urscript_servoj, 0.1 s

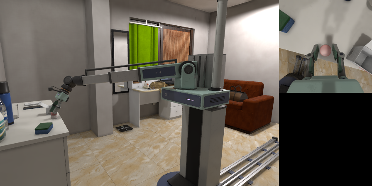R joints 37 84 183 175 31 -64 118, 826 -449 904, 55 16 -82, 28 -96 0, 43. Torso joints 691. Base. Camera 923 765 1212, -54 -82 -17, -84 55 0
servoj([0.6422, 1.4582, 0.183, 0.175, 0.5402, -1.1204, 2.0548])
rq_move(141)
set_torso([0.691])
set_base([0.000, 0.000, 0.0000])

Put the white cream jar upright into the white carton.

rq_move(165)
